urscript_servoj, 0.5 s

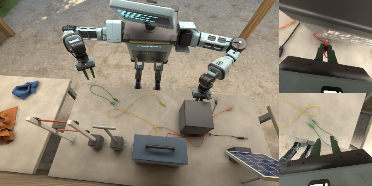R joints 64 92 -18 130 99 -86 16, 385 -383 231, 32 14 -94, 42 -91 1, 31. L joints 131 80 -122 126 66 -61 51, 445 379 53, 37 -2 -93, -3 -100 0, 14. Torso joints 425. Base. Camera 930 19 997, -50 -7 -86, -9 100 -2
servoj([1.1126, 1.6002, -0.3077, 2.2694, 1.7333, -1.5011, 0.2751]) # right
rq_move(184) # right
servoj([2.2902, 1.3978, -2.1315, 2.2001, 1.1513, -1.0596, 0.8815]) # left
rq_move(224) # left
set_torso([0.425])
set_base([0.000, 0.000, 0.0000])

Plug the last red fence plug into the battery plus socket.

servoj([1.1124, 1.5877, -0.3054, 2.2644, 1.7268, -1.5113, 0.2755]) # right
servoj([2.2746, 1.3392, -2.1151, 2.1323, 1.1724, -1.0347, 0.8745]) # left
rq_move(254) # left
set_base([0.000, 0.000, 0.0004])
